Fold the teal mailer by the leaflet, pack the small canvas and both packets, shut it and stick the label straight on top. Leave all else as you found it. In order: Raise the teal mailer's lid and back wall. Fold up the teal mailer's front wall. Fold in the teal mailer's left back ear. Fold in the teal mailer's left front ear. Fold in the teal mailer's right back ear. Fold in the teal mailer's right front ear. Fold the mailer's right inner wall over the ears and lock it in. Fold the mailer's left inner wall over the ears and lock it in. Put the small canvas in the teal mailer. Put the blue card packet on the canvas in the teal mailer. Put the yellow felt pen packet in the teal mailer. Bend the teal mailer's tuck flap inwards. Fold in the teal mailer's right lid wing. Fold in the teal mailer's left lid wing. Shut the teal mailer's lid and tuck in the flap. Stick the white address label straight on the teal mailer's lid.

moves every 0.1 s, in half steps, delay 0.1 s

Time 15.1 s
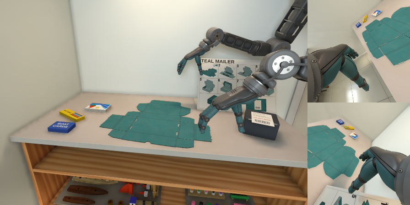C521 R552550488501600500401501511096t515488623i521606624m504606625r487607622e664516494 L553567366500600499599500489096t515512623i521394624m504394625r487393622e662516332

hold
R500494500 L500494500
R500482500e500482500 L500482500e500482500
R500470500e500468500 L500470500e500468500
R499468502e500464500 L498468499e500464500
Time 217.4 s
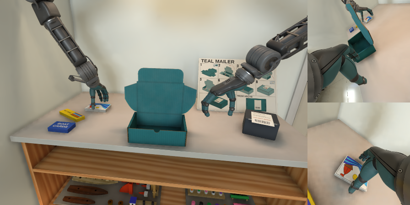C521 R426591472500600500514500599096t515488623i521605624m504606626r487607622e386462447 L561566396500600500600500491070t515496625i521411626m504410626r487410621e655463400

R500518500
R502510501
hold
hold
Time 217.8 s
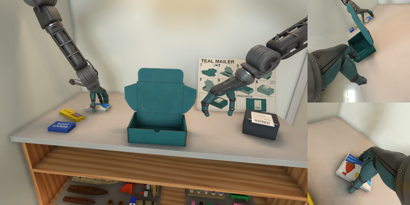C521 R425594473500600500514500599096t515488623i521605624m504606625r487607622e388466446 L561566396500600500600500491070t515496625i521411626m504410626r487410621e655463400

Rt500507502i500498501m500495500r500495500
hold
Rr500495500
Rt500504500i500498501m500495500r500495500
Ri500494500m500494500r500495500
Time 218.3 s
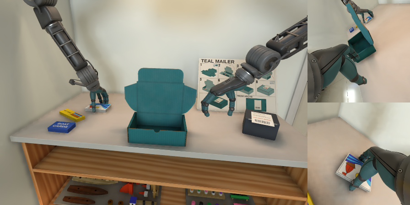C521 R425594473500600500514500599094t515494625i521604625m504603625r487602622e388466446 L561566396500600500600500491070t515496625i521411626m504410626r487410621e655463400

Rt500502499r500495500
Rt500503500i500496500m500494501r500495500
Rt500504500i500495500m500494501r500495500
Rt500505500i500494500r500495500
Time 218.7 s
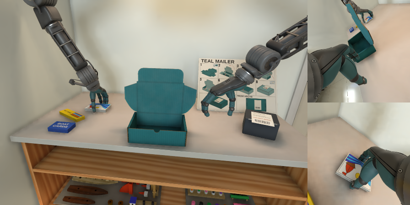C521 R425594473500600500514500599086t515498624i521598625m504599625r487596622e388466446 L561566396500600500600500491070t515496625i521411626m504410626r487410621e655463400

Rt500504500m500495500r500495500
Rt500499500i500501500m500495500r501500500
Ri500501500m500495500r500501500
Rm500495500
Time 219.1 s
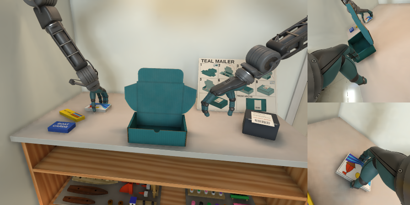C521 R425594473500600500514500599080t515499624i521593625m504595625r487592622e388466446 L561566396500600500600500491070t515496625i521411626m504410626r487410621e655463400

Rm500495500
Rm500495500
Rm500499500
Rt500507501i500495501m500498501r500499500
Rt500514501i500492501m500496500r500498500
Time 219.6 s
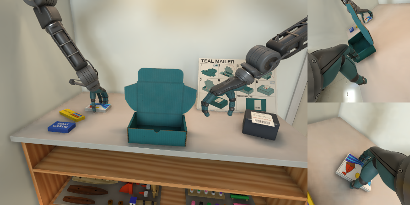C521 R425594473500600500514500599080t515498624i521594625m504592625r487593622e388466446 L561566396500600500600500491070t515496625i521411626m504410626r487410621e655463400

Rt500519501i500489501m500494500r500497500
hold
Rm500493500r500497500
hold
hold
Rr500497500
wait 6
R501482496
R505462491
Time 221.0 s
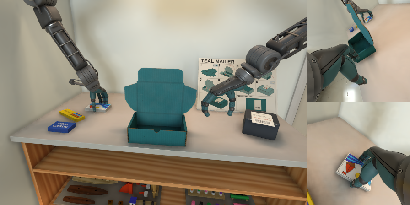C521 R425594473500600500514500599076t515501625i521592626m504592625r487592621e388466446 L561566396500600500600500491070t515496625i521411626m504410626r487410621e655463400

R508446485
R511442475
R511448451
R511456427
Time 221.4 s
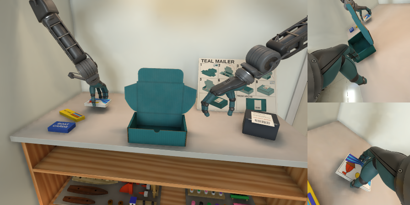C521 R427585469500600500514500599076t515501625i521592626m504592625r487592621e385459445 L561566396500600500600500491070t515496625i521411626m504410626r487410621e655463400

R514462403
R516466388500498500500
R519470375
R524474369500498500500
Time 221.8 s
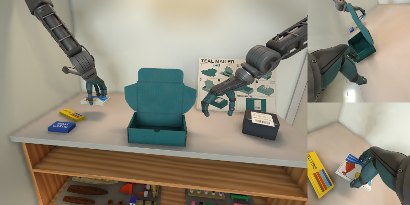C521 R430576451500600500514500599076t515501625i521592626m504592625r487591621e383455442 L561566396500600500600500491070t515496625i521411626m504410626r487410621e655463400

R532478373500496500500
R540480378
R552484389
R563490395500498500500
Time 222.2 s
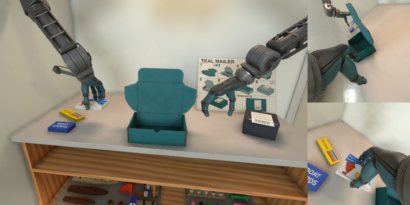C521 R436571425500600500512500599076t515501625i521592626m504592625r487591621e385462436 L561566396500600500600500491070t515496625i521411626m504410626r487410621e655463400

R573496402
R582498407500498500500e548570439
R587500422499498502500
R591502442
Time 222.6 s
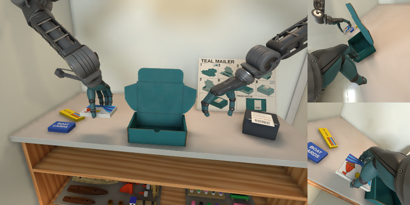C521 R451570404500600500510500599076t515501625i521592626m504592625r487591621e393476425 L561566396500600500600500491070t515496625i521411626m504410626r487410621e655463400

R599504470
R606504495498498499500
R615504518
R618504532
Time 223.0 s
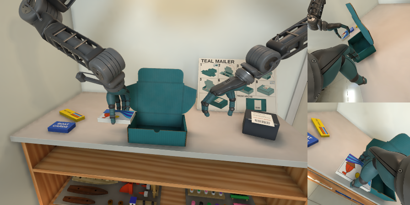C521 R471571396500600500509500600076t515501625i521592626m504592625r487591621e406488416 L561566396500600500600500491070t515496625i521411626m504410626r487410621e655463400

R616506544
R608506547
R593504542
R574502533
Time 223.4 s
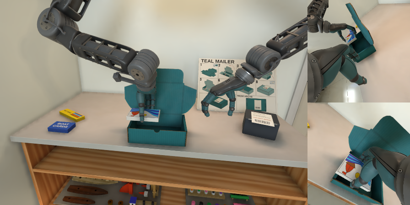C521 R495572404500600499509501600076t515501625i521592626m504592625r487591621e420498414 L561566396500600500600500491070t515496625i521411626m504410626r487410621e655463400

R542502519
hold
hold
hold
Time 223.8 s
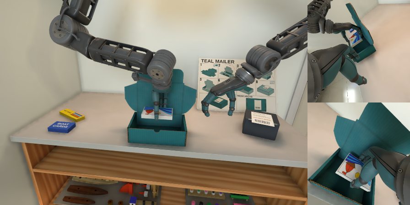C521 R505572408500600499509501600076t515501625i521592626m504592625r487591621e427502414 L561566396500600500600500491070t515496625i521411626m504410626r487410621e655463400

hold
R500520500
R500544500
R502562501
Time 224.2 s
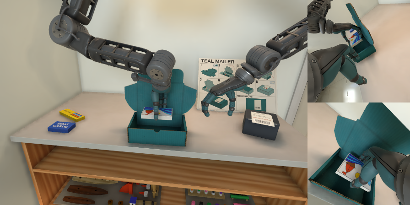C521 R505574408500600499509501600076t515501625i521592626m504592625r487591621e427502414 L561566396500600500600500491070t515496625i521411626m504410626r487410621e655463400

R503566500
R503560500
R500550500
R500536500
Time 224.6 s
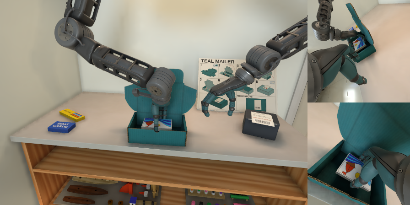C521 R505587408500600500509500600076t515501625i521592626m504592625r487591621e432504414 L561566396500600500600500491070t515496625i521411626m504410626r487410621e655463400

R500524500
R500516500
R500510500
R500506500
